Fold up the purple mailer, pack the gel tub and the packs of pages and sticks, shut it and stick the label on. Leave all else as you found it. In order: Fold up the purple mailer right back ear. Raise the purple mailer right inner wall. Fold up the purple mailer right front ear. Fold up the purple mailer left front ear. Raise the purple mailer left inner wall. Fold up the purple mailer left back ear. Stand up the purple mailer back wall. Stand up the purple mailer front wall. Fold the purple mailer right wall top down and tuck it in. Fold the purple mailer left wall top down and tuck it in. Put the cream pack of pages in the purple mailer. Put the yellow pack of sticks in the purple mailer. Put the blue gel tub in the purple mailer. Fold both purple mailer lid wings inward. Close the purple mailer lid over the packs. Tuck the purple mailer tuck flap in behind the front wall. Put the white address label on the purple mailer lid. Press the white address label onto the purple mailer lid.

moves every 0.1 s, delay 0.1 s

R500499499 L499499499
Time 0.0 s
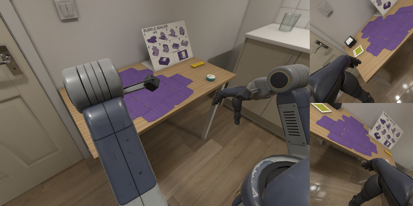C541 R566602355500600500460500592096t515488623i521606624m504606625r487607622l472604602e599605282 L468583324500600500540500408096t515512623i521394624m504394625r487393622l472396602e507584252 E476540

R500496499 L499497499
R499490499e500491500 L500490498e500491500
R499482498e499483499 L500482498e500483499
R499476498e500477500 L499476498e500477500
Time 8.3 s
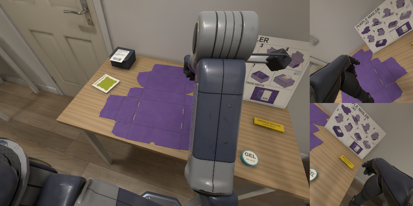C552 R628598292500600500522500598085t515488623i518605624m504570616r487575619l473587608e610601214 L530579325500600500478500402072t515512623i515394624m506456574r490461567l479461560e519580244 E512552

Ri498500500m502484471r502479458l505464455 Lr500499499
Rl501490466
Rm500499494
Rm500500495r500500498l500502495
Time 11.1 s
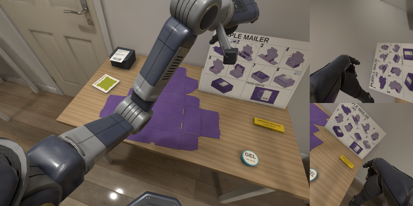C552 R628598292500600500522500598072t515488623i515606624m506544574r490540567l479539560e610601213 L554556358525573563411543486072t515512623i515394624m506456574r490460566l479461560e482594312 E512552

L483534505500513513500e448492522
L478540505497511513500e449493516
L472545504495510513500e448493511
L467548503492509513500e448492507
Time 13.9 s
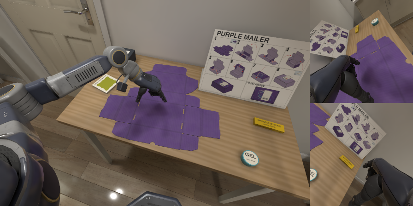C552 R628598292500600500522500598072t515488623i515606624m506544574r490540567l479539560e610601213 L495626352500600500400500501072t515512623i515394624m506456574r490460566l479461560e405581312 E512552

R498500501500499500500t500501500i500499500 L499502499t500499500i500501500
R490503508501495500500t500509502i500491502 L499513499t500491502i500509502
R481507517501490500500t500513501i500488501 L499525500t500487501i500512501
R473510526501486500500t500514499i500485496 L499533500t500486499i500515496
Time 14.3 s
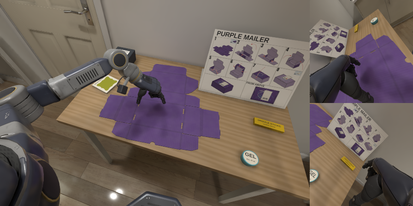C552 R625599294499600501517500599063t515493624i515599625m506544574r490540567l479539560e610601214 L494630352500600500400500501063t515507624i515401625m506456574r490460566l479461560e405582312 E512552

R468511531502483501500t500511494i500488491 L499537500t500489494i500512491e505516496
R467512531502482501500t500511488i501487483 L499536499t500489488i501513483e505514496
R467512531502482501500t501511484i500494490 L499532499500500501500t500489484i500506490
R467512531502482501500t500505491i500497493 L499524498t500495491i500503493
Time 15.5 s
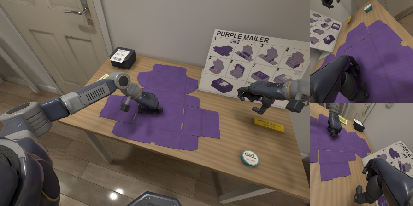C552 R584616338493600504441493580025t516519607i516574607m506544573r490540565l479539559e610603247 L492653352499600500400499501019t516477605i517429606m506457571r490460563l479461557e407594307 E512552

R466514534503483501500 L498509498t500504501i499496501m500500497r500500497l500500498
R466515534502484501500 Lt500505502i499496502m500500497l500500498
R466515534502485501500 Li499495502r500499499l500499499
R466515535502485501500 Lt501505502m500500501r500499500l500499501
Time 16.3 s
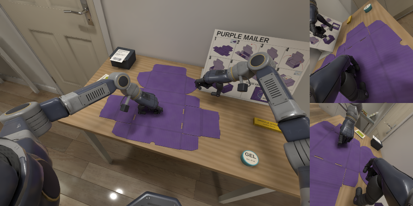C552 R554631367489599505411488544028t516517607i516577607m506544574r490540566l478539559e595596280 L492653352499600500400499501021t515477605i517427605m506457570r490459562l478460556e407594307 E512552

R484516502500499499500 Lm500500502
R492509498 Ll501500501
Lr500500501
Lm500500501
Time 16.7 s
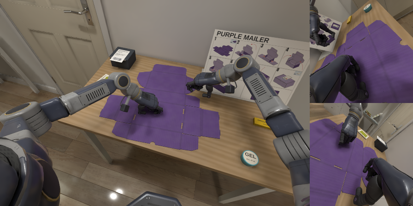C552 R548636369490599504410490542028t516517607i516577607m506544574r490540566l478539559e590596284 L492653352499600501400499501021t515477605i517427605m506457572r490459564l479461558e407594307 E512552

hold
R500502500
R503512501 L497507498l500500501
R505523501 L497504498
R506530501 L497501498
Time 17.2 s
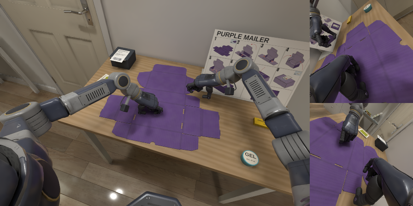C552 R549640369490599504410489542028t516517607i516577607m506544574r490540566l478539559e590596283 L492653352499600500400499501021t515477605i517426606m506457573r490459564l479461558e407594307 E512552

R506530501 L498499498
R503525500
R499517500
R495508500 L500500499
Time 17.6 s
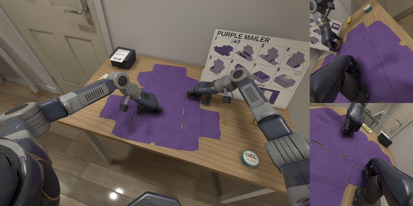C552 R551652369490599504410489542029t516517607i516577607m506544574r490540566l478539559e586600283 L492652351499600500400499501026t516482607i516424607m506457573r490459564l479461559e406594306 E512552

R492504500
R489504501500499500500
R490503501
R492503500t501500500 L500504500
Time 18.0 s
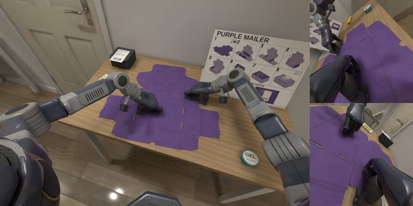C552 R549653370491599504410490541029t515516607i516577607m506544574r490540566l478539559e585600284 L492653351499600500400499501027t516483607i516424607m506457573r490459564l479461559e406594306 E512552

L499508499
L499511499
L500514499
R495504500t503501499
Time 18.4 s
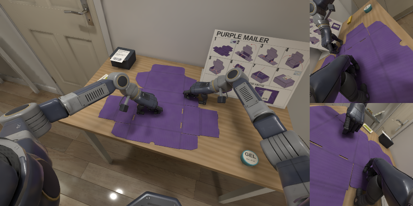C552 R548653371491599505409490541030t514516607i516577607m506544574r490540566l478539559e584600286 L492653352499600501400499501027t516482606i516423606m506457573r490459564l479461559e407595307 E512552

R493504500
R493504500
Rt504502499 L500514499499501499500
hold
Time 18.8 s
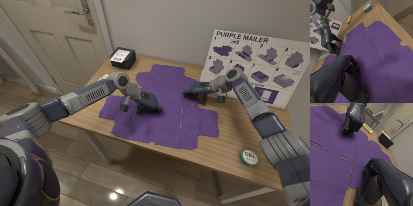C552 R548653372491600505409490541030t514515607i516577607m506544574r490540566l478539559e584600286 L491653353499600501400499501027t516482606i516423606m506457573r490459564l479461559e407595308 E512552

hold
R494501500500499502500t505503499 L500514499
R495499501500498503500
R495497501501499503500
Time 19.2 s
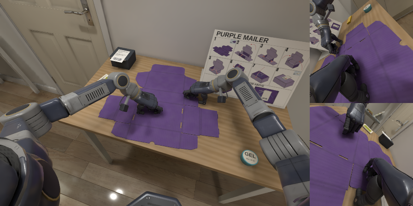C552 R548652372490599505409489540030t516515607i516577607m506544574r490540566l478539559e583599287 L491653352499600501400499501027t517482606i516423606m506457573r490459564l479461559e407595307 E512552

R495495500501500503500
R494493500501500504500t503504498
R494492500501500504500
R493492500502500505500
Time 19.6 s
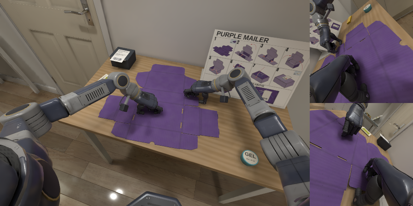C552 R548650372485599507409484539030t517515608i516577607m506544574r490540566l478539559e584600286 L491653352499600501400499501027t517482606i516423606m506457573r490459564l479461559e406594307 E512552

R491491500502500505500t503504497
R490490500501500505500t502504497e503500498
R489489501501500505500
R486489501502500505500t502504498
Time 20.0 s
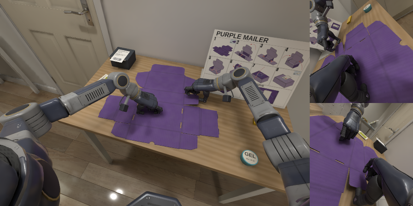C552 R547645372479597510411477539029t517516607i516577607m506544574r490540566l478539559e586600285 L491653352499600501400499501027t517482606i516424606m506457573r490459564l479461559e406595307 E512552

R484488501502500505500
R480489502
R476490503
R471493504499500499500
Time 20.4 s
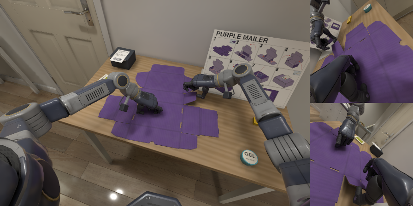C552 R543639373475596512412473538027t517519606i516577607m506544574r490540566l478539559e586600285 L491653353499600501400499501027t517482606i516424606m506457573r490459564l479461559e406595308 E512552

R467498505498500497500
R464505506497500496500t501498500
R464511507497500496500t500496501
R468509507498500497500t499496501
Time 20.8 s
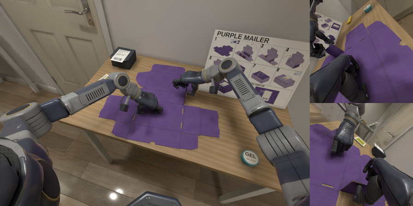C552 R528638375481598508410479539026t518520605i516577607m506544574r490540566l478539559e580597290 L492653352500600500400500501027t517482606i516423606m506457573r490459564l479461559e407595307 E512552

R472514506499500496500t499496501
R477520505499500496500e483496509
R482524504499500496500t499498500
R490521503
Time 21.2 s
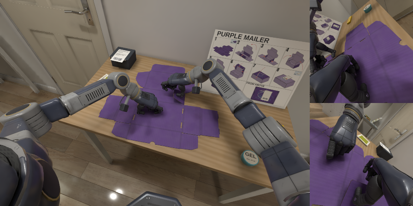C552 R519645377486599506409485539029t517516607i516577607m506544574r490540566l478539559e574596294 L492653352500600500400500501027t517482606i516423606m506457573r490459564l479461559e407595307 E512552

R495516501t499499500
R499509500
hold
hold
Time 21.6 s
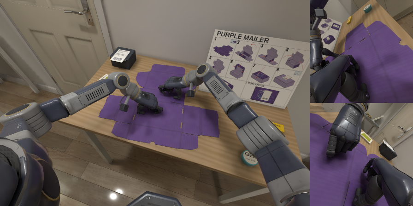C552 R517650378487599506409486539029t516516607i516577607m506544574r490540566l478539559e570596295 L492653352500600501400500501027t517482606i516423606m506457573r490459564l479461559e407595307 E512552

R505490499
R510475497
R516464493499500500500
R522462488499500499500t500500499e528492493
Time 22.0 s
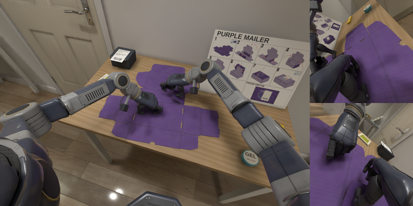C552 R520642377487599506409486539030t516515607i516577607m506544574r490540566l478539559e573596294 L492653352500600500400500501027t517482606i516423606m506457573r490459564l479461559e407594307 E512552

R530471481t500501500
R536484475499499499500
R539497471499498499500
R541505470
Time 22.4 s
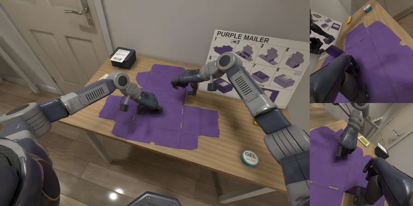C552 R535632366489599506409488539029t516516607i516577607m506544574r490540566l478539559e589597284 L492653352500600500400500501027t517482606i516423606m506457573r490459564l479461559e407595307 E512552

R542509469499498500500e524513469
R541509469499497500500e522510470
R541509469499497500500e519510470
R541510470499498499500
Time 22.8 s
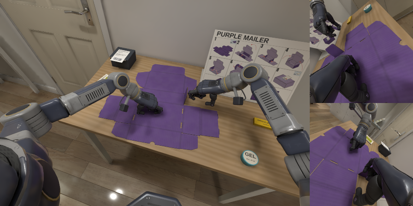C552 R553635352489599505407488536029t516516607i516577607m506544574r490540566l478539559e599603270 L492653352500600500400500501027t517482606i516423606m506457573r490459564l479461559e407595307 E512552

R539513472499498499500
R534518474
R521528484499498500500
R508535494
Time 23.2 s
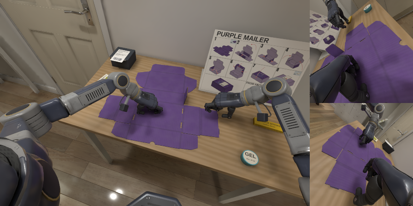C552 R566641341490599505407489534029t516516607i516577607m506544574r490540566l478539559e601607260 L492653352499600500400499501027t517482606i516423606m506457573r490459564l479461559e407595307 E512552

R500532500e495507497
R497523501
R496511502
R495504502
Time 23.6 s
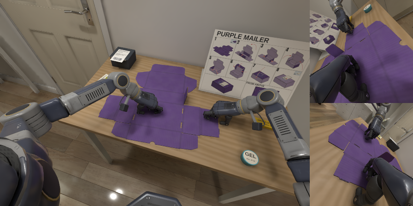C552 R566652341490599504406489533029t516517607i516577607m506544574r490540566l478539559e599611258 L492653352499600500400499501027t517482606i516423606m506457573r490459564l479461559e407595307 E512552

R493504502
R492504501
R494504501
hold
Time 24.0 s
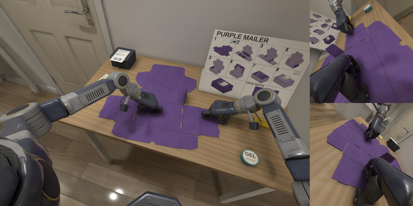C552 R565652341491600504406490533029t515516607i516577607m506544574r490540566l478539559e599611259 L492653353499600501400499501027t517482606i516423606m506457573r490459564l479461559e407595308 E512552

hold
R496501501500500502500
R496498501500500503500t501501499
R496496501500500503500
R496495501501500503500
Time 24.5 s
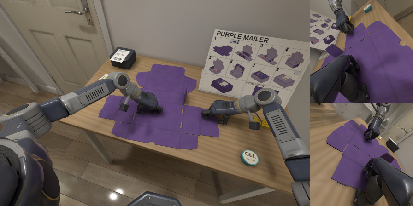C552 R564652341489599504406488533030t516515607i516577607m506544574r490540566l478539559e598611259 L491653352499600500400499501027t517482606i516423606m506457573r490459564l479461559e407594307 E512552

R495493500501500504500t501502499
R494492500501500505500
R493491501501500505500t501503498
R493490501502500505500
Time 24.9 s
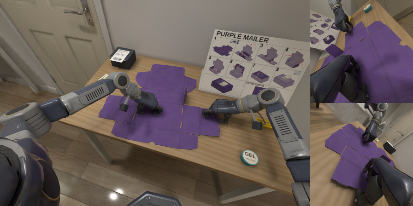C552 R564648341483598506407482533031t515514608i516577607m506544574r490540566l478539559e598612258 L491653353499600501400499501027t517482606i516424606m506457573r490459564l479461559e406594307 E512552

R491488501502500506500t502504498
R490487501502500507500t502504498
R487487502501500506500t502505498
R484487502501500505500
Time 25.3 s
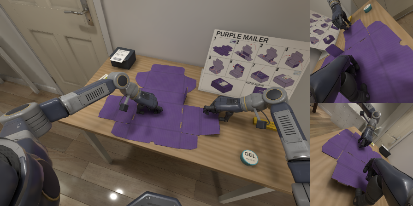C552 R562643342476597509409474533030t516515607i516577607m506544574r490540566l478539559e598612258 L491653353499600501400499501027t517482606i516424606m506457573r490459564l479461559e406594307 E512552

R479487503501499505500t501505498
R474488504e498500504
R467491505e496500506
R463497506e493502507
